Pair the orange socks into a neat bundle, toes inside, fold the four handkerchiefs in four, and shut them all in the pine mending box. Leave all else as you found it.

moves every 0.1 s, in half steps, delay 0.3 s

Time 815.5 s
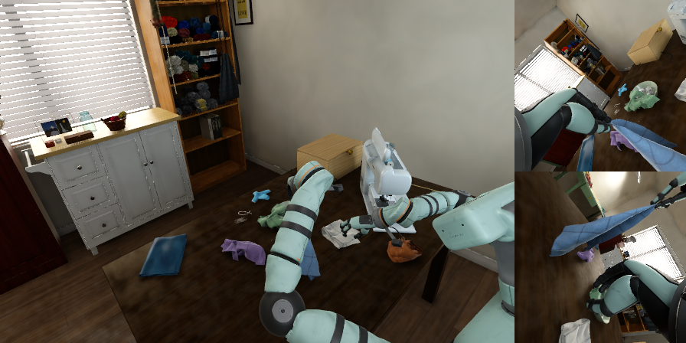C528 R568671439484591537406474521022t513522604i518557606m503557605e662654450 L520624429492596525531526409000t510468606i519460605m504459605e504628339

R488492500478514508500
R488492500476514508500
R485492501476516510500
R484492501476518510500
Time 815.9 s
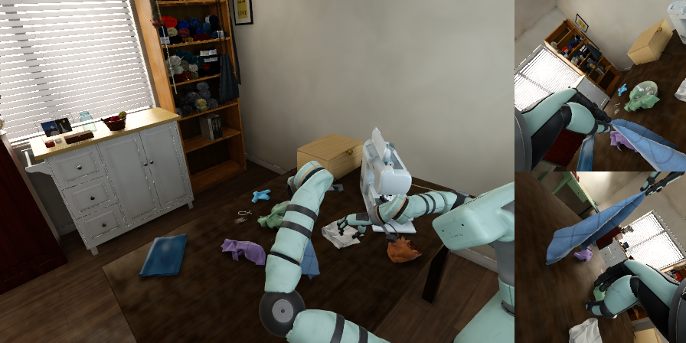C528 R565670439482595525410474534028t513519604i518560606m503559605e660654450 L520624429492596525531526409000t510468606i519460605m504459605e504628339

R482494501474518509500
R480494500474518509500
R480492500472518509500
R480492500471518511500
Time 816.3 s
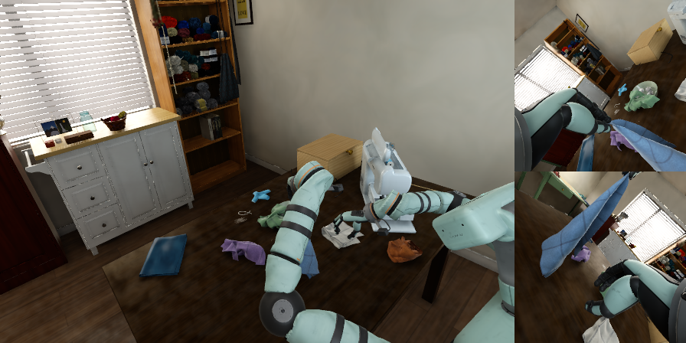C528 R561669439477597509417476550028t513519604i518560606m503559605e658654450 L520624429492596525531526409000t510468606i519460605m504459605e504628339

R478494500475520515500
R476496497478520520500
R476496497479520522500
R474496497481520523500
